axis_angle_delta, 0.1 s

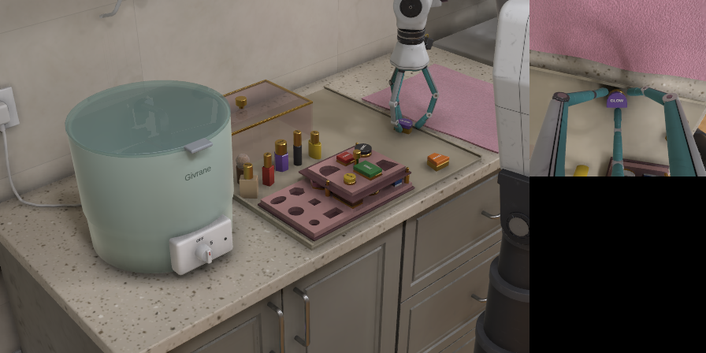R 476 -376 26, 0 0 -100, -89 46 0, 42, tips 0 -28 200, 24 14 200, -24 14 200. Base. Camera -387 1062 879, 58 -63 -51, -75 -66 -4

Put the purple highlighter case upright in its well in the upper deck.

position: 0.0 0.0 0.0; gripper: 3.8; thumb: 0.0 0.3 0.0; index: -0.2 -0.2 0.0; middle: 0.3 -0.2 0.0
base: 0.0 0.0 0.0
